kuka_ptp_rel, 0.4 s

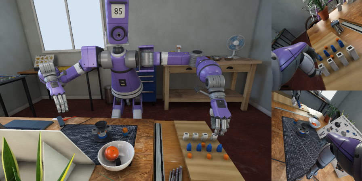R joints 41 61 6 129 81 -83 -8, 416 -258 171, 0 -1 -100, 70 71 -1, 96, tips 15 -12 123, 21 106 124, 4 106 125, -13 107 122. L joints 126 92 -110 94 85 -37 5, 480 508 87, 0 1 -100, -100 -1 0, 32, tips 15 -23 124, 24 -70 125, 6 -71 125, -10 -40 66. Torso joints 359. Base. Camera 1081 223 479, -94 -11 -32, -11 99 -4

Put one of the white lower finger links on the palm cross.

L: PTP_REL {A1 -1.94, A2 -1.00, A3 -1.11, A4 -0.92, A5 -0.19, A6 3.06, A7 0.47}
L: GRIP(31.4)
